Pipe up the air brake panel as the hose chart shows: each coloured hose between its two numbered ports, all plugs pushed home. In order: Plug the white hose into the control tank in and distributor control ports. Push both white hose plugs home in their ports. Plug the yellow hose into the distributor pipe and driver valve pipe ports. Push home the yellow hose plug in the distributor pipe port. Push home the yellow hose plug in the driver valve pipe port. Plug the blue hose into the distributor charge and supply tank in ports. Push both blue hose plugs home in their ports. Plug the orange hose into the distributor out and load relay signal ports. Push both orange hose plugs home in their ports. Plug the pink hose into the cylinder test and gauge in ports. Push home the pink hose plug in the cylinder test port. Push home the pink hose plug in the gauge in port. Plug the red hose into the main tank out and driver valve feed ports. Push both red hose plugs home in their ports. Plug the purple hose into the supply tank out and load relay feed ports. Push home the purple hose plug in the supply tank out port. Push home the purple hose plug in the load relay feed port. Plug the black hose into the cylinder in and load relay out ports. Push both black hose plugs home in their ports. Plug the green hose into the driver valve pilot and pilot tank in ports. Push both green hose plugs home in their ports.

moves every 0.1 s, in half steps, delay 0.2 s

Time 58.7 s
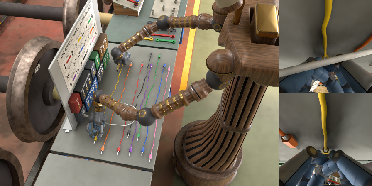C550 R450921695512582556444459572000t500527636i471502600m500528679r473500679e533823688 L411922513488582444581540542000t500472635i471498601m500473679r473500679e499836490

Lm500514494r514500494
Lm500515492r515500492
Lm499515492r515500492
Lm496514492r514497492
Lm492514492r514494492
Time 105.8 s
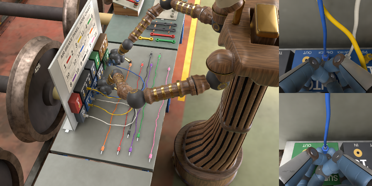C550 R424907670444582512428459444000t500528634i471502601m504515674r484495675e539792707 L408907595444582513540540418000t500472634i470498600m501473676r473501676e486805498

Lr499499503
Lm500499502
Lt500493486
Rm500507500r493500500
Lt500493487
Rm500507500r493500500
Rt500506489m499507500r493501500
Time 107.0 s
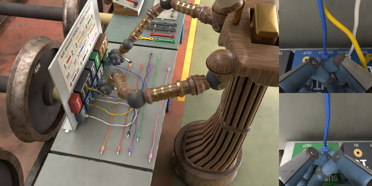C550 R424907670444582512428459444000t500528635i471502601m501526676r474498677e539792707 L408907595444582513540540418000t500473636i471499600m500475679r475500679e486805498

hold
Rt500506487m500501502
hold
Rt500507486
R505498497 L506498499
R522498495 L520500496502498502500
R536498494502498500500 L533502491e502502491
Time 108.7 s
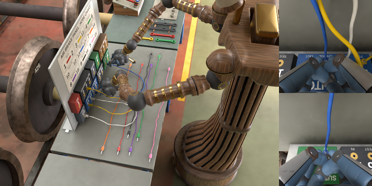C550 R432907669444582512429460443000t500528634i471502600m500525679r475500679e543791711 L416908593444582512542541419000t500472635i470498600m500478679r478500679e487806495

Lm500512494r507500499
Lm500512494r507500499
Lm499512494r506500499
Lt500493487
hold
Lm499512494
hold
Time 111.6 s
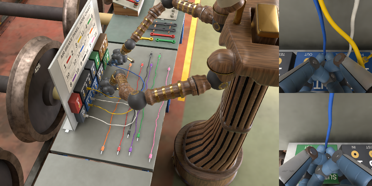C550 R429907669444582512429460443000t500527634i471501601m503512676r493494677e541791709 L413907594444582512542541419000t500473633i471499600m504489675r493505677e487806496

R475494509r486511507 L474496502r492489504
R477494505t500507486r486511506 L474494503r486489506
R476498503 L474496503t500493488
R482500502 L476498503
R487500505t500507487r501510499 L484500501e499500513
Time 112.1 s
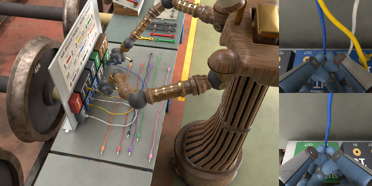C550 R426906670445583511428460443000t500527633i471502601m505511675r490495679e540791708 L410906595445582513542540419000t500474632i471499600m507491674r493508677e486806498

R491502506t500508489r501511500 L489500498t500492488r500489501e499498506
R501504504r500511500e497502497 L499502496t500493486e499502504
R512504499t500508488 L509502494
R510502498t500507487r500511500 L509502496t500493487r500489501
Rr502511499 Lt500493488r502489499
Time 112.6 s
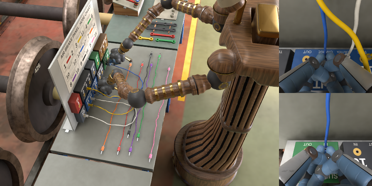C550 R425906670444582512429460443000t500527633i471501601m505511676r490495679e539791707 L409906595444582512542541419000t500474632i471499601m504489676r490505679e486805499

Lt500493489r504489498
hold
Lm497508495r498499499
Lt500493487m500493501r493500501
hold
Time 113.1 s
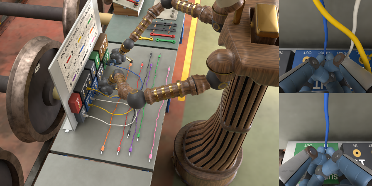C550 R426906670444582512428460443000t500527633i471501600m502513677r487498680e540791708 L410907594444582512542541419000t500473633i471498601m502487677r488502681e486805497

Lm500493500r493500501
Lm500493500r493499500
Lt500493488m499493500r493499501
Lm499493500r492499501
Lt500493488m499494501r495499500
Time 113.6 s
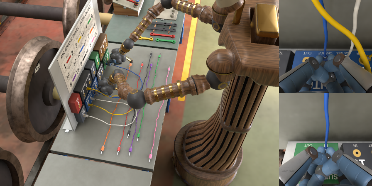C550 R426906670444582512428460443000t500527633i471502601m502513677r488498680e540791708 L410907594444582512542541419000t500472633i471498600m502480677r480502681e486805497

Lr496499499
Lm499499501r499499498
Lm499500501
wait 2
Rt500507487m497492496r499501500
Rm500507501r493500501
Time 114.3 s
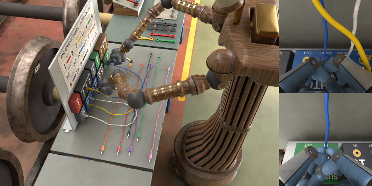C550 R426906670444582512428460443000t500527632i471502601m502513677r488498680e540791708 L410907594444582512542541419000t500472634i471498601m500472678r473500679e486805497

hold
R502500500m500507500r493501500
Rt500507487m499507500r493501500
Rt500507488m499507500r493500500
Rt500507488m498507500
Rm497507500
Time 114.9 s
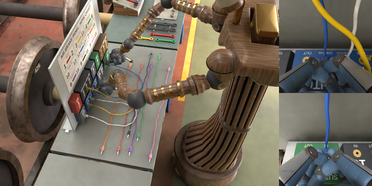C550 R426907670444582512429460443000t500528634i471502600m503519676r479499680e540791708 L410907594444582512542541419000t500472636i471498600m500472678r473500679e486805497

Rm498508501
Rm499505502r499501499
Rm500502503r498501499
Rr498501499
hold
R503496497 L505496497
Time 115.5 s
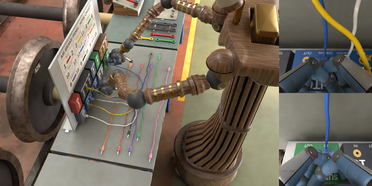C550 R426907670444582512429460443000t500528634i471502601m501529678r474499679e540791708 L410907594444582512542541419000t500472635i471498600m500472678r473500679e486805497

R516484497m499499500 L519480494500498500500
R529470494500502500500 L535460493500496500500
R549458492500508500500 L556442494500492500500e497472486
R565454490500512500500 L570430493500486500500e496462489
R572454493500518500500e521474520 L577426496500480500500
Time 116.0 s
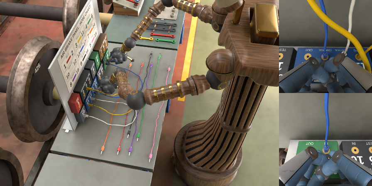C550 R430902670444582513428460444000t500528635i471502600m500528679r473499679e542789711 L415901593444582511544541420000t500472635i471498600m500472678r473500679e486803494

R576458494500524500500e516478517 L577428496500474500500
R573466495502526500500e512486510 L574430490498470498500e497488513
R563474497502530498500e503496503 L568432482498466498500e495476513
R551482497500532498500e495504495 L551446461498464498500e496480517
R538488498502532500500 L531458442498462498500e500486492
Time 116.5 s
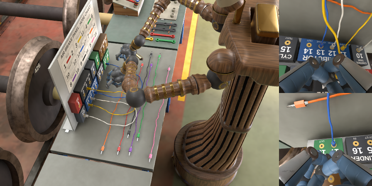C550 R450891669447582524418459460000t500528634i471502600m500527678r473499679e550782717 L436881591442582499560542432000t500472635i471498600m500473678r473500679e486794492

R528494498502530500500 L512476422500462498500e505494474
R522496495502530498500 L493486408498462500500e508500461
R516498499502532498500 L485496399498462500500e510506461
R513500501502532500500 L480500396498464498500e513506454
R511502502500532500500 L478500396498464498500e514504452
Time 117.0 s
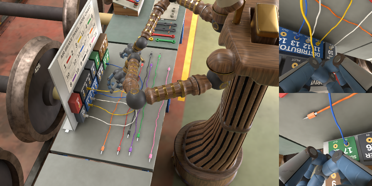C550 R459889669457582538410459485000t500528636i471502600m500527678r473499679e548783716 L440873571446582479580541457000t500472634i471498601m500473678r473500679e486790486

R507502503500532500500 L478498398500462500500e515506456
R505504503502530500500 L480498398498462500500e516506458
R503506503502530500500 L480498398498464500500e516504460
R503508503500530500500 L478498398498464500500e516504462
R501506504500530500500 L478498398500464500500e517506464
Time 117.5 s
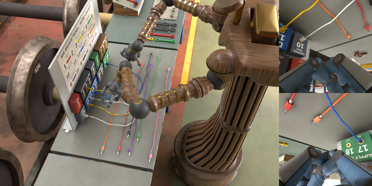C550 R461890671470582549409460513000t500528634i471502600m500527678r473499679e543788711 L434873541458582462590541487000t500472636i471498600m500473678r473500679e491791472

R501510506502532500500 L478500398500464500500e516506468
R501514504502530500500 L479506400498466500500e516512470
R501516504500530500500 L480522406498466500500e512522481
R501518506500530500500 L481542412498468500500e512532487
R502524510500530500500 L485564430498474500500e508544498
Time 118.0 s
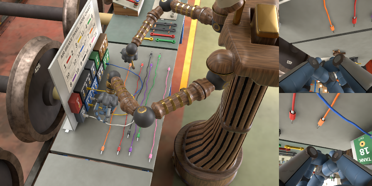C550 R462893672486582556417460539000t500528636i471502600m500527678r473499679e537795705 L428875512473582450589541518000t500472634i471498601m500473678r473500679e497793460

R502532510500530500500 L491584449500480500500e502550510
R502538510502528502500 L494594464500486500500e501554516
R502542510500528502500 L497594474498488502500e501558522
R502546510500524500500 L498584480498490502500e501554524
R504546507500516500500 L499572484500494502500e499542523
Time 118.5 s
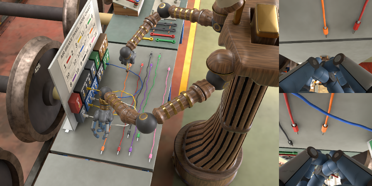C550 R462902675503582558432459561000t500528635i471502600m500527678r473499679e534804698 L425897496486582445584540537000t500472636i471498600m500473678r473500679e499804458

R503536505500510502500 L499552488500496502500e500532518
R503524503500506502500 L503532493
R503510503 L502514498500498502500
hold
hold
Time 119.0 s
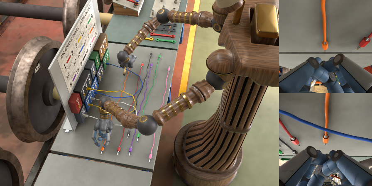C550 R462912676510582557441459569000t500528635i471502600m500527678r473499679e532812694 L424912492489582443581541542000t500472635i471498600m500473678r473500679e500814462

hold
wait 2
L503496503
R502500502
hold
L502498502
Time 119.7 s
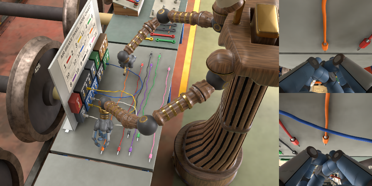C550 R462912676510582557440459569000t500528636i471502600m500527678r473499679e532812694 L424913492488582444581541543000t500472634i471498600m500473678r473500679e500815462

hold
hold
R500520500500504500500 L503510505
R500540500498506500500 L504524509
R500540500498504500500 L504532509
R502530500 L504530507502502500500
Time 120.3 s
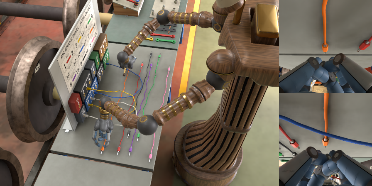C550 R462916676511582556442459570000t500528635i471502600m500527678r473499679e532814693 L424915493488582444581541543000t500472636i471498600m500473678r473500679e500816463

R504514499 L505524503
R504502501 L504514499500500500500
R502498502 L502506502
L502500502
Le494496509
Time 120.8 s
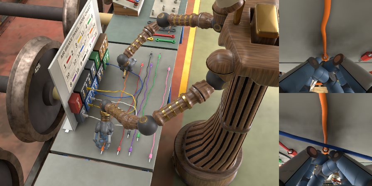C550 R462921676512582556443460571000t500528635i471502600m500527678r473499679e532818690 L424922494489582444581540542000t500472634i471498600m500473678r473500679e500821465

hold
hold
Lm500507500r507500500
Lm500513494r515500492
Lm500514493r515500493
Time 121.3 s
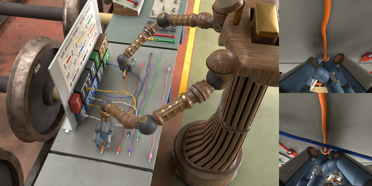C550 R462922676512582556443460571000t500528635i471502600m500527678r473499679e532818690 L424922494489582444581540542000t500472636i471498600m500473678r473500679e500820466

Lm499515492r515499492
L502498502m496514492r514496492
Lm493514492r514493492
Lm492512492r512492492
hold
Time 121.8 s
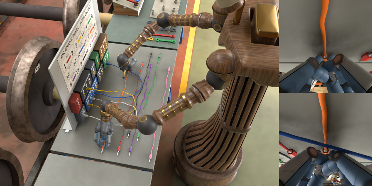C550 R462921676512582556443460571000t500528634i471502600m500527678r473499679e532818690 L424921494489582444581540542000t500472635i471498600m504483674r485504675e500820466

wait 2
Rm500493500r507501500
Rm500486494r514501494
Rm500485492r515500492
Rm500485492r515500492
Rm498486491r514503491
Rm494486491r514506491
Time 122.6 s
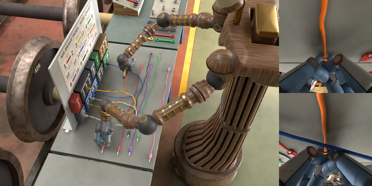C550 R462921676512582556443460571000t500528636i471502600m502519676r481498676e532818690 L424922494489582444581540542000t500472634i471498601m504483674r485504674e500820466

Rm492487492r513508492
Rm491488493r511509494
hold
hold
R506478501504500499500e491486494 L506476501496500501500
R514454499508500498500e490472500 L514452499492500502500
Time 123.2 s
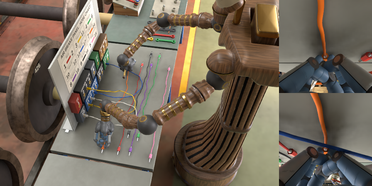C550 R462921676512582556443460571000t500528634i471502601m504516674r485496674e532818690 L424922494489582444581540542000t500472634i471498601m504483674r485504674e500820466

R526428499512500498500e493466508 L526428497488500502500
R540416498514500497500e497460515 L540416496486500503500
R557414498514500497500e493442516 L556414496486500503500
R573424499513500495500e491414514 L573422497486500503500e497448478
R586438500509500496500e496416517 L585438496490500500500e489422488
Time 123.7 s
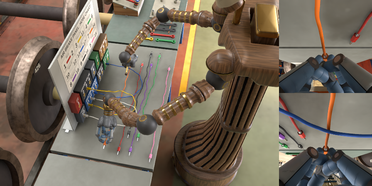C550 R469905676512576563441454567000t500528634i471502601m504516674r485495674e532810694 L431905493486576437580546538000t500472635i470498601m504483674r485504674e500812461

R594452500507502496500e505426522 L593452496492500500500e490418492
R603466503e510440520 L600464497494500499500e491426498
R607476502501500496500e521460530 L604476498e500450492
R609482503e527484533 L604480498499500496500e503462493
R607484502502500498500e522472526 L604482498e501462496
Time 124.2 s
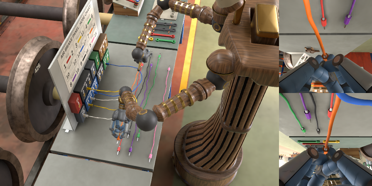C550 R494891675512572569440450562000t500528634i471502601m504516674r485495674e534788701 L456891492483571432580550532000t500472634i471498601m504483674r485505674e500792454

R605476502499496496500e513448512 L603476505499502496500e498464498
R597466504499494494500e520448518 L597466512499508496500e491448514
R565446509499488494500e527448523 L569446526499514494500e485434526
R530430514499480494500e528434518 L536428543500520492500e487438527
R486426513496476493500e525428511 L495426554500524490500
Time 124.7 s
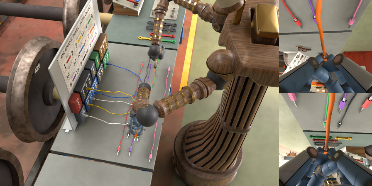C550 R521884676509572569435452559000t500528634i471502601m504516674r485495674e541777709 L482884494480572433583549527000t500472634i471498601m504483674r485505674e500779453

R452432506496472493500e516432501 L464432561500526490500
R438444497494468493500e514442497 L455444567502528491500
R440456486492466493500e512458498 L462458570503530493500
R447466481493466495500e514480507 L472466571503530495500
R451474480493466497500e512490508 L477474572505530495500
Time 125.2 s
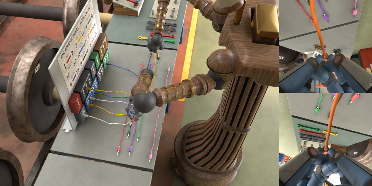C550 R512866677495575566418459540000t500528635i471502600m504516674r485495674e547758712 L477866511469574441591542505000t500472635i470498601m504483674r485505674e498763461

R454480477491464498500e511486504 L480480572507530494500
R455484473491464498500e509482502 L482484571507528494500
R459488470491466498500 L484490569505528495500
R464490473491468498500 L484492571505530495500
R478494484494480499500 L486494579507532494500
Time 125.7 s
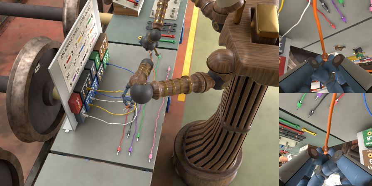C550 R497860670477580556408464514000t500528634i471502601m504516674r485495674e550752712 L470860532459579454591537481000t500472634i471498601m504483674r485505674e494758470

R492496493498492500500 L485494585509534494500
R490498492496490501500 L486494581509534494500e491518516
R478496484494482499500 L486496577507532494500
R466494476493472497500 L485498575507530494500
R457494472491466498500e507496503 L482502571507530494500
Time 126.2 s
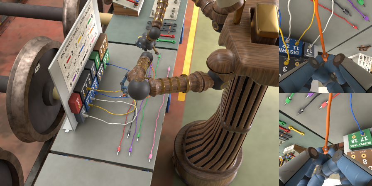C550 R490860666470583547406466499000t500528633i471502601m504516674r485495674e552751714 L465859555453584473583533456000t500472636i471498600m504483674r486504674e491760477

R453496471491464498500e507498505 L480510572507530494500
R449496474491464498500e506504507 L477518572507530494500e492520528
R444498477491466496500e506510507 L471530574507530496500e485528528
R440500478491466496500e501514506 L465540575507530496500e484538532
R439504484491468498500e497518505 L462554570505526497500e487550534
